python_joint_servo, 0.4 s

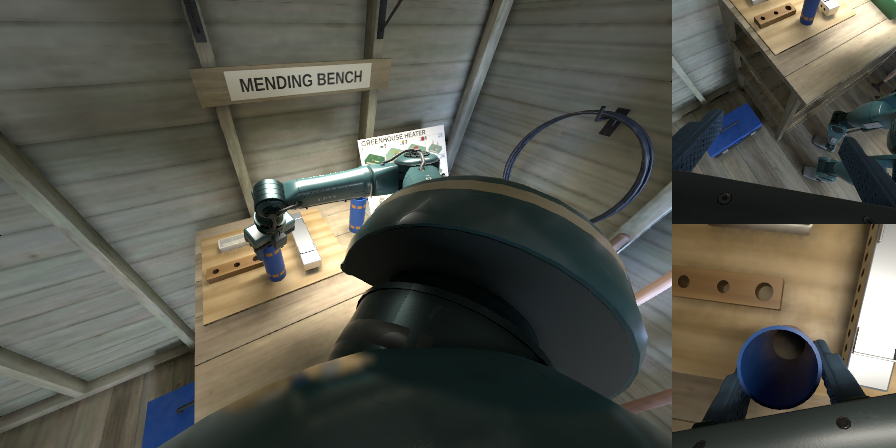R joints 55 68 -67 117 -122 77 61, 447 -321 126, 31 -7 -95, -20 -98 0, 55. L joints 40 78 -19 119 -60 80 -39, 377 246 345, 16 -67 -73, -98 -20 -2, 110. Torso joints 482. Base. Head -57 41. Camera 75 -71 578, 41 -63 -66, -84 -54 0
right.servo_j([0.952, 1.193, -1.168, 2.039, -2.128, 1.343, 1.056])
right.gripper.move(0.055)
left.servo_j([0.707, 1.355, -0.330, 2.084, -1.053, 1.388, -0.686])
left.gripper.move(0.110)
torso.move(0.482)
base.move(0.000, 0.000, 0.000)
head.move(-0.997, 0.720)

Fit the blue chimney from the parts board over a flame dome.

right.servo_j([0.984, 1.203, -1.143, 2.059, -2.088, 1.387, 1.048])
right.gripper.move(0.045)
left.servo_j([0.704, 1.359, -0.329, 2.085, -1.050, 1.386, -0.688])
